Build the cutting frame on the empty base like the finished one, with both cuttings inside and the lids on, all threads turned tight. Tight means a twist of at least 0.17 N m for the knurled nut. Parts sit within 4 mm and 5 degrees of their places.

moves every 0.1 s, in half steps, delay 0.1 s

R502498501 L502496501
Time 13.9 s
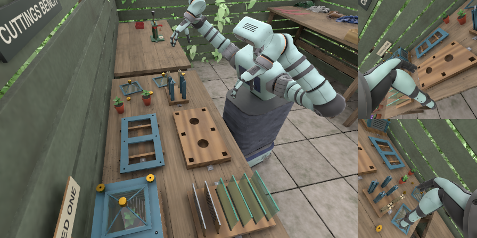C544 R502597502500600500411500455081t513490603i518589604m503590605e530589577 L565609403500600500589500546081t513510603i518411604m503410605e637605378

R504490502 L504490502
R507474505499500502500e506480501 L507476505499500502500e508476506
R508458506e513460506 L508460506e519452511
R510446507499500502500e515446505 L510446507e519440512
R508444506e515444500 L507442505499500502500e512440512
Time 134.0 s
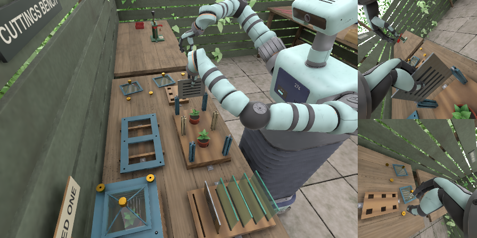C544 R509600482500600500416500554029t513519604i520560605m506560605e580560525 L514622435498600504521504402000t513468604i520455606m505455606e559597353

L503544499
L503552499
L503556497
L503556497
L505550498
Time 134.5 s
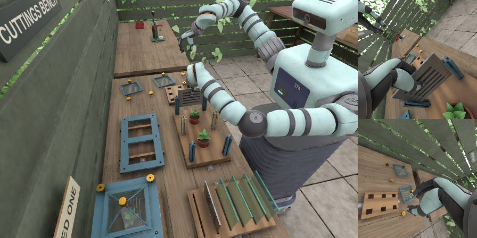C544 R508600482500600500416500554029t513519604i520560605m506560605e580560525 L514637435498600504521504402000t513468604i520455606m505455606e560606352

L505540498
L503528499
L503518499
L503508497
hold
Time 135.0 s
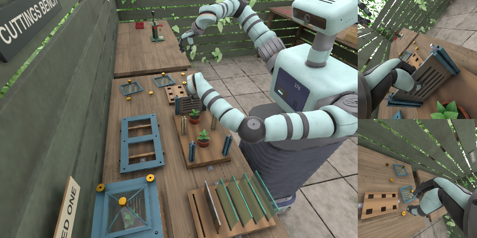C544 R508600482500600500416500554029t513519604i520560605m506560605e580560525 L514645435498600504521504402000t513468604i520455606m505455606e561611352

hold
L503496499
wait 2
Lt500496499i499502499m500502499
L503494497t500499500i500501500m500501500
L503492497t500501500i500499500m500499500
L503486499t500501500i500498500m500498500
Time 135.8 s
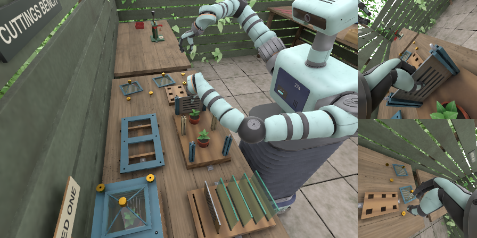C544 R508600482500600500416500554029t513519604i520560605m506560605e580560525 L514645435498600504521504402002t512469604i520455606m505455606e561611352

L503468499t500502500i500497500m500497500
L503448497t500499500i500501500m500501500
L503426493500492500500t500504500i500494500m500494500
L503418482500484500500t500507500i500491500m500491500e494444480
L507438449500476500500t500506500m500492499
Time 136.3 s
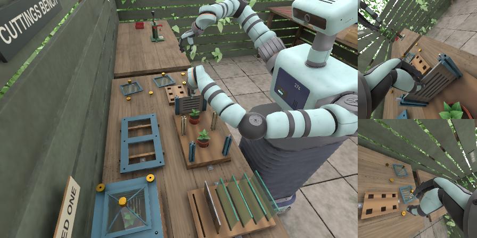C544 R508600483500600500416500554029t513519604i520560605m506560605e580560525 L514632434498600504525504403008t512471604i520451606m505451606e559601349

L511464415499468497500i500495500
L512484396499466497500
L512494392500466500500t500501500
L513498394501466498500
L513498394499466497500
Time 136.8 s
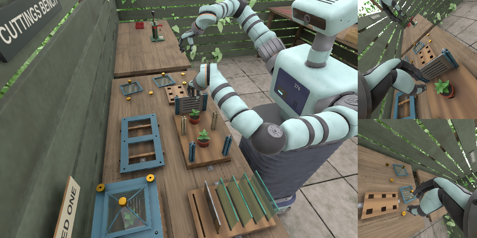C544 R508600482500600500416500554029t513519604i520560605m506560605e580560525 L516625410497600503553504415020t512476604i520444606m505444605e565597323

L513500394497466497500
L513500394499466497500
L511500394498466499500
L512500392498468499500
L512500392499468497500
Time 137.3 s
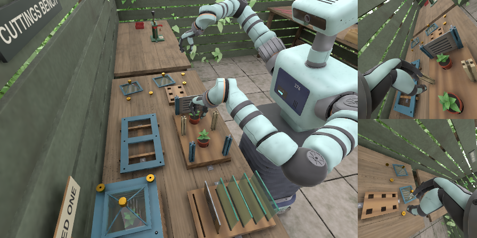C544 R509600482500600500416500554029t513519604i520560605m506560605e580560525 L519626378497600501579503439020t512477604i520444606m505444605e578594301

L511498394499466497500
L512498396499466497500
L512498396498466499500
L510498396498466499500
L510498396499466497500
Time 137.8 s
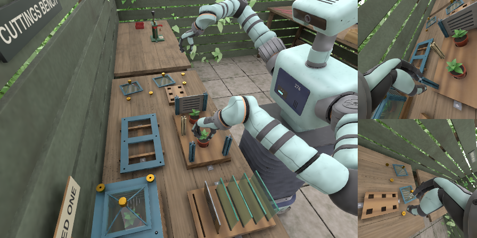C544 R509600482500600500416500554029t513519604i520560605m506560605e580560525 L522626351498600500594502465020t512477604i520444606m505444605e596590287

L512498396499466497500
L512498396500466500500
L512498396500466500500
L511500398498468499500
L510510411499470497500
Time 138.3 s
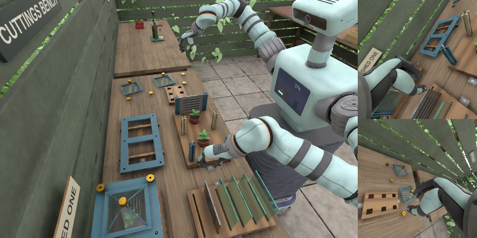C544 R509600482500600500416500554029t513519604i520560605m506560605e580560525 L525626319499600500600501499020t512477604i520444606m505444605e612587280

L508522425499472497500
L505532448498478499500
L504538471500482500500
L503532488500488500500
L503522497499494502500
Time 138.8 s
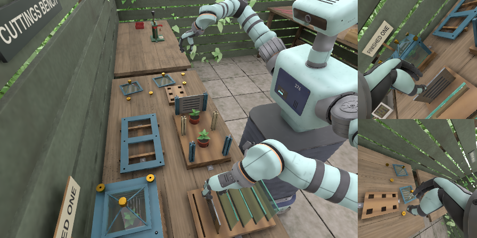C544 R509600482500600500416500554029t513519604i520560605m506560605e580560525 L526635307501600501598499518020t512477604i520444606m505444605e616589279

hold
L504500502
hold
hold
hold
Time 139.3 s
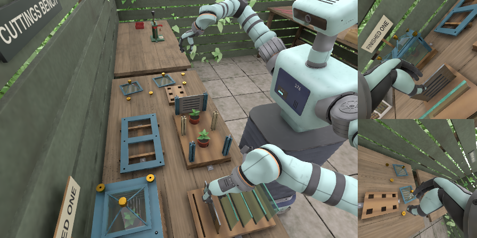C544 R509600482500600500416500554029t513519604i520560605m506560605e580560525 L526637307500600500598500520020t512477604i520444606m505444605e617589279

hold
L501496503
L500496504
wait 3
L499512497498498499500
L493526495
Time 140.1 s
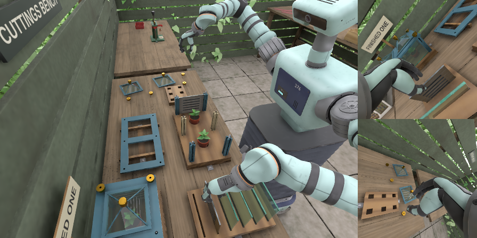C544 R509600482500600500416500554029t513519604i520560605m506560605e580560525 L526637307500600500598500520020t512477604i520444606m505444605e616590279

L495534496
L501538498t500497500i500503500m500502500
L504538502m500501500
L507534503t501493499i499504499m500503499
L508528501t500499500i500502500m500501500
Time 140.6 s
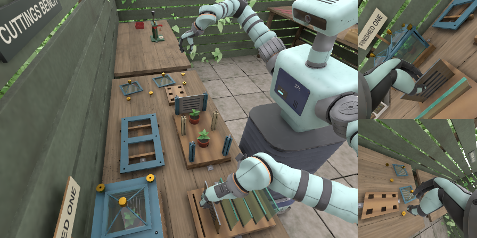C544 R509600482500600500416500554029t513519604i520560605m506560605e580560525 L525648306500600500598500521016t512474604i520446606m505446605e615594279

L508522501t501496499i500503499m500502500
L506510502t500502500i500499500
Li500499500
Lt500503501
Lt500499500i500502500m500502500
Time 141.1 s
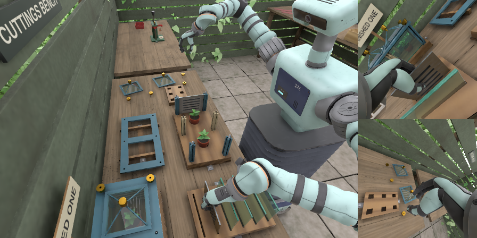C544 R509600482500600500416500554029t513519604i520560605m506560605e580560525 L526652307500600500598500521013t513473604i520448605m505448605e615596278

Lt500496500i500504500m500504500
Li500505500
Lt500496500i500505500m500504500
Lt500497500i500505500m500504500
Lt500497500i500505500m500504500
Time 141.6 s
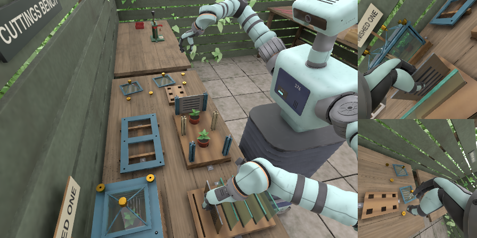C544 R509600482500600500416500554029t513519604i520560605m506560605e580560525 L526652307500600500598500521003t513469604i520453605m505453605e615596278

Lt500496500i500505500m500504500
Lt500499500i500501500m500500499
Lt500495498i499503498m500501499
Lt501493498i498503498m500502499
Lt501490497i499504498m500504499
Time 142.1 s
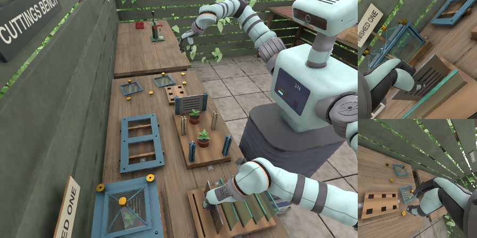C544 R509600482500600500416500554029t513519604i520560605m506560605e580560525 L526652307500600500598500521000t513469605i520457606m506455605e615596278

hold
Lt501491497
Li499502499
hold
L502494501
L502476501
L503454499500502500500
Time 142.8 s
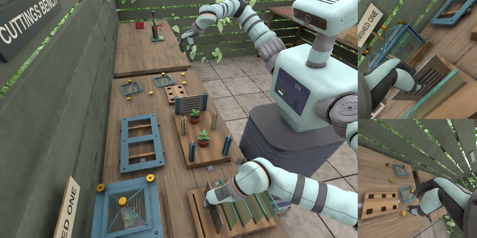C544 R509600482500600500416500554029t513519604i520560605m506560605e580560525 L526651307500600500598500521000t513469605i519457606m506456605e615595278

L502438501500508500500
L501428503500516500500
L502414501500524500500
L502404501502530501500
L500396500502532501500
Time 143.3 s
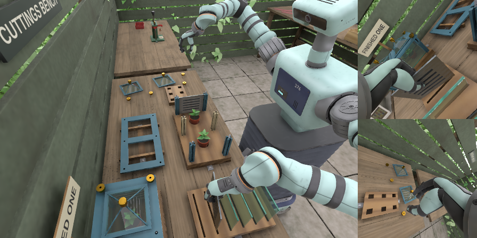C544 R509600482500600500416500554029t513519604i520560605m506560605e580560525 L526633307500600500600500506000t512469605i519458606m506456605e618587278

L500392500500534500500
L502390501499534502500
L504392502499534502500
L502392505500534500500
L502392512500534500500
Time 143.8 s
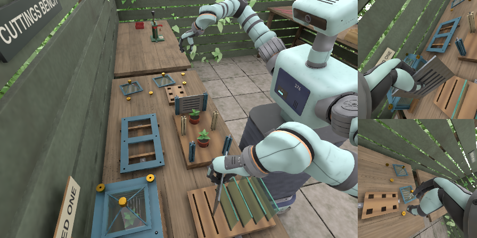C544 R509600482500600500416500554029t513519604i520560605m506560605e580560525 L526603307499600500597501474000t512469605i519458606m506456605e615581281

L502396525502534501500
L504402541502534501500
L505418563500534500500
L508438582500534500500
L510462594500532500500
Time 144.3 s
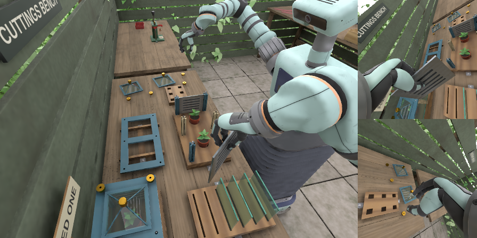C544 R509600482500600500416500554029t513519604i520560605m506560605e580560525 L526578318499600501583501444000t512469605i519458606m506456605e602574287

L511486601500532500500t503491497i500501499m499504498e464492523
L510508602502534501500e465504520
L509526600502534501500e461512520
L509544591502534501500
L508560582502534501500
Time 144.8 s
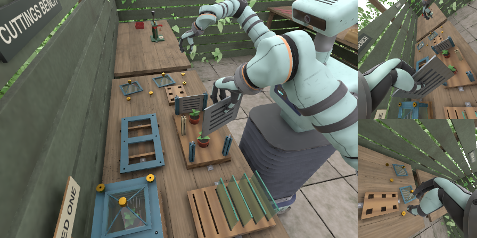C544 R509600482500600500416500554029t513519604i520560605m506560605e580560525 L528580346499600501560501420000t512469605i520458606m505456605e593575293

L508574567502534501500
L507584549503532499500
L506586531503530499500
L505580518502528501500
L503566508502522501500
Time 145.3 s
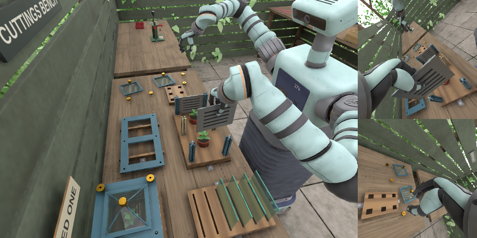C544 R508600482500600500416500554029t513519604i520560605m506560605e580560525 L530604361499600502530502405000t513469605i520458606m505456605e586590294

L503552503502518501500
L504536502500512500500
L502522501500506500500
L503510499
hold
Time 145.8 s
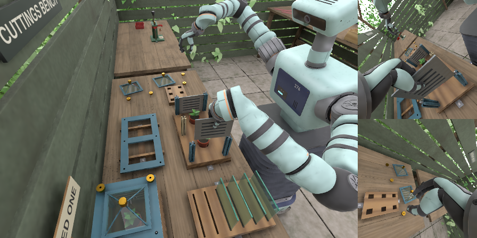C544 R509600482500600500416500554029t513519604i520560605m506560605e580560525 L530614361500600503521503402000t513469605i520458606m505456605e586596294

hold
hold
hold
L502498501498494499500
L503500503497490501500
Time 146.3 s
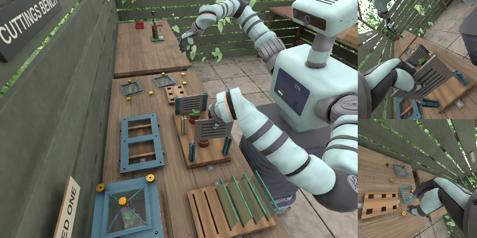C544 R509600482500600500416500554029t513519604i520560605m506560605e580560525 L530614361500600503522503402000t513469605i520457606m505456605e586596294

L503502503497490503500
L503504503497490503500
L504502502499492502500
hold
hold
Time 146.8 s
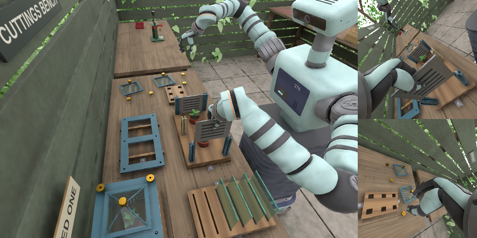C544 R509600482500600500416500554029t513519604i520560605m506560605e580560525 L530616362498600501530501405000t513469605i520457606m505456605e587596293

hold
L503498499499502502500
L503500499
L503506499
L504512500500502500500
